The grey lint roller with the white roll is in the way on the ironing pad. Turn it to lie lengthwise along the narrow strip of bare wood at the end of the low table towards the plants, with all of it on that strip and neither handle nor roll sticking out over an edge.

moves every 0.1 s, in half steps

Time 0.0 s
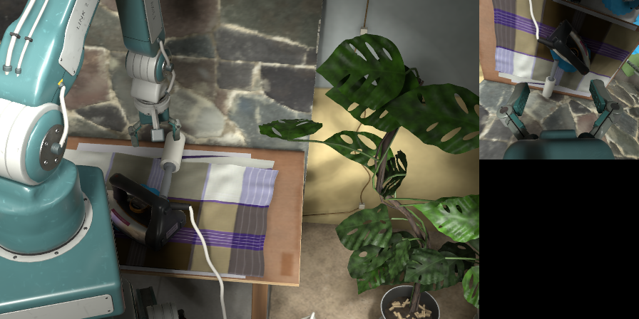C545 R460774538500600499403500476070

R499496498
R499510511500516500500
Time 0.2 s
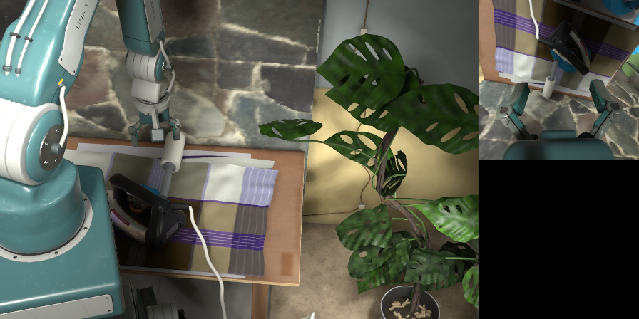C545 R460774538500600499403500477070

R499528527502538499500
R499542542502560501500
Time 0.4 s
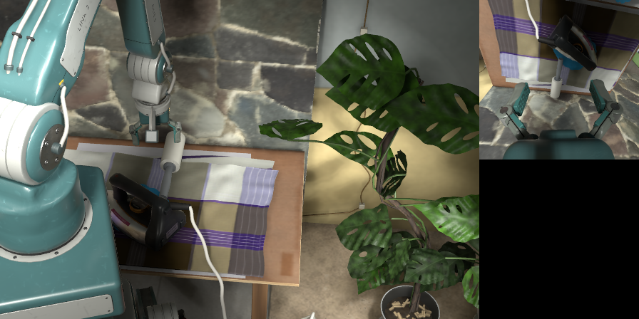C545 R460778542500600500400500495070

R499546548502576501500
R499546548502582501500
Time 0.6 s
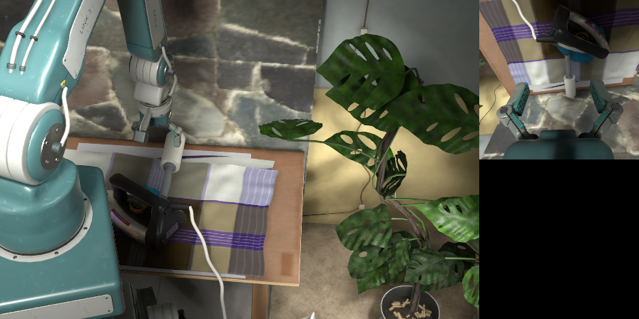C545 R460783546499600500401499517070

R499544546504584501500
R497542542505586503500
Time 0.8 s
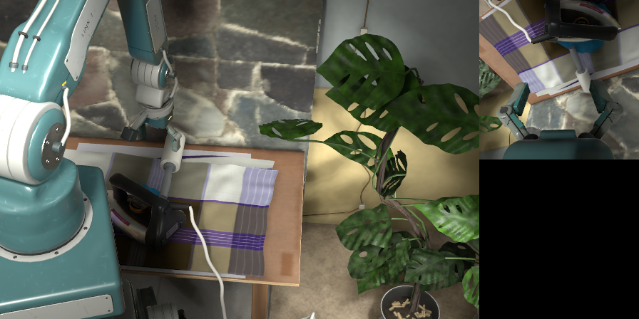C545 R460789552500600502415499553070

R499540540503586503500
R498538538504584505500
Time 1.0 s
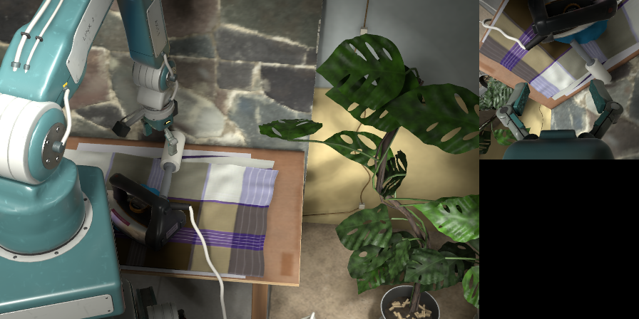C545 R460793556499600502430498572070

R498538538504584505500
R498538536504586505500
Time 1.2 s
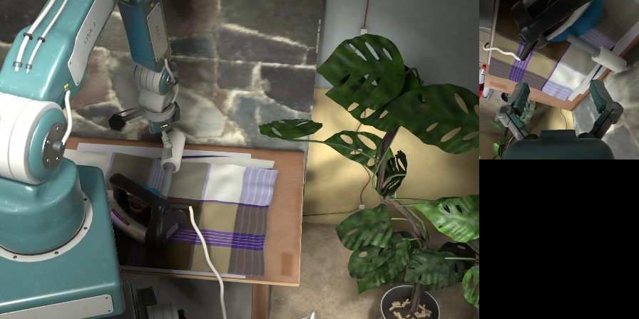C545 R459798561498600504463496593070

R498538536504586505486
R499538534504584505500
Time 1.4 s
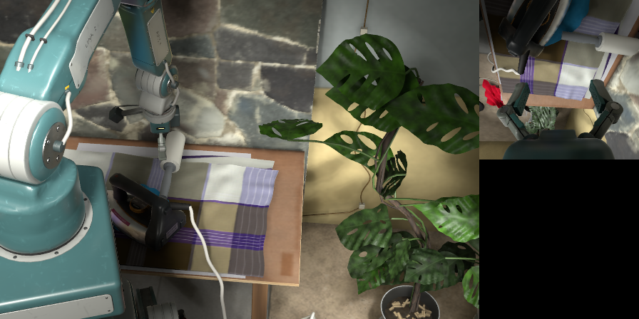C545 R459803565498600506494494600067

R499538534504584507500
R497540534504584507500
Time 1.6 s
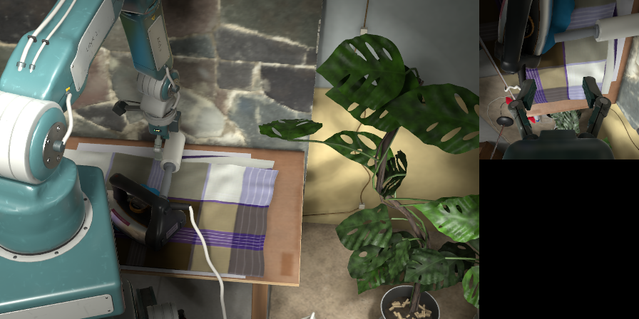C545 R459807568498600507525493597056

R497540534505584509500
R497542534505586509500
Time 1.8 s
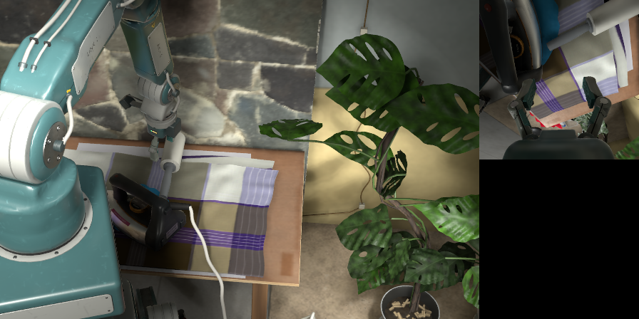C545 R459812572497600509554494584056

R497544534505586511500
R497546534505584511500
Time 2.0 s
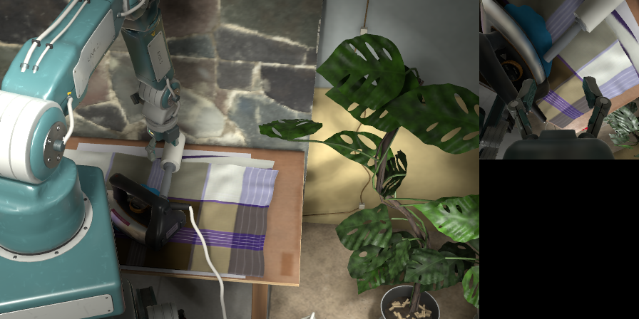C545 R458817576497599512578495563056

R500548535506582513500
R498550536506578513500
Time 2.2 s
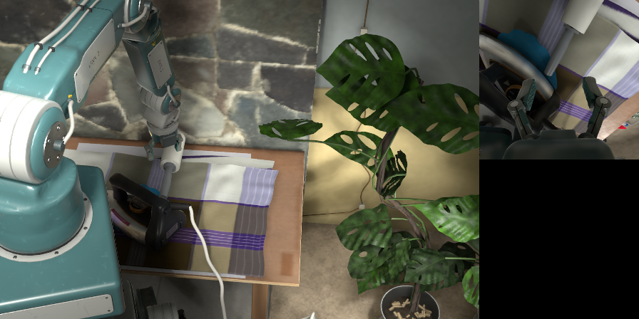C545 R458823580496599514593498537056

R499550534508572512500
R498546530507562510500
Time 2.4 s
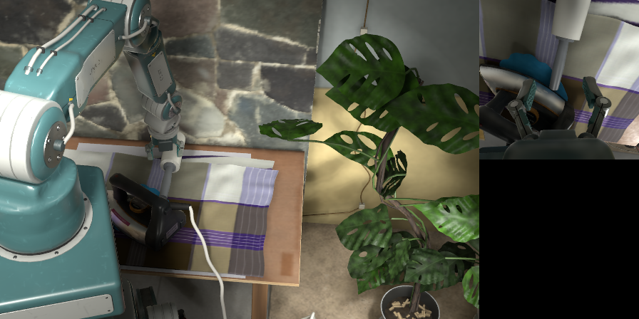C545 R458829584496598518599502512056

R499540525507550509500
R499526517505532505500
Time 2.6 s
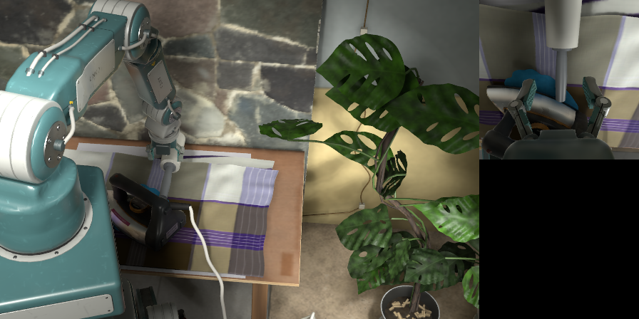C545 R458833586496598520600505495056

R500510508503514503500
hold
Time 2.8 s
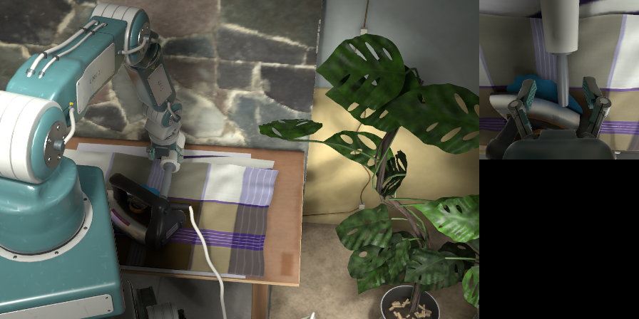C545 R458834587496598521600505492056

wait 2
R499496498
hold
